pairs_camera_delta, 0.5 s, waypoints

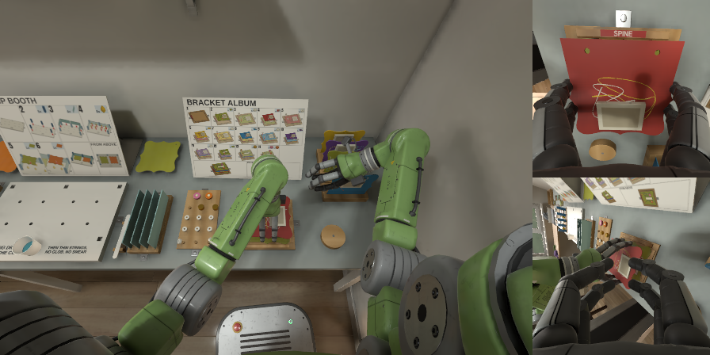R 143 12 715, -76 35 54, 63 20 75, 20, tips 18 -18 147, 18 18 146, -18 18 147, -18 -17 146. L 6 128 791, 0 54 84, 0 -84 54, 126, tips 18 73 146, 18 -74 146, -18 -73 146, -18 74 146. Base. Head -5 57. Camera 797, 0 -54 -84

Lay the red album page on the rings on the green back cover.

R: position x=+0 y=+0 z=+0 grip=+1 thumb thumb_x=+0 thumb_y=+0 thumb_z=+0 index index_x=+0 index_y=+0 index_z=+0 middle middle_x=+0 middle_y=+1 middle_z=+0 ring ring_x=+0 ring_y=+0 ring_z=+0 | L: position x=-5 y=+0 z=+1 rotation rx=+0.0 ry=-0.4 rz=+0.2 grip=-10 thumb thumb_x=+0 thumb_y=-10 thumb_z=+3 index index_x=+0 index_y=+13 index_z=+4 middle middle_x=+0 middle_y=+14 middle_z=+4 ring ring_x=+0 ring_y=-15 ring_z=+4 | base forward=+0 left=+0 turn_left=+0.0
